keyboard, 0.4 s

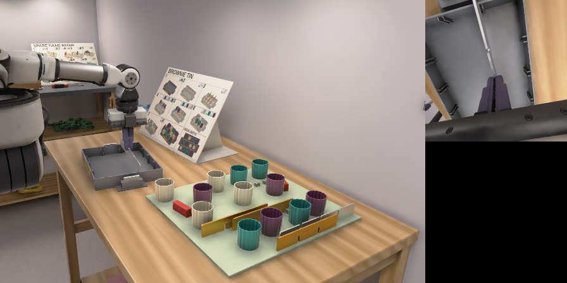R -259 397 1098, -3 100 4, 90 1 44, 2. Base. Camera 467, 1 32 95, 100 -3 0

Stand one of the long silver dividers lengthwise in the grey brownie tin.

> f10 k1 l1 x2
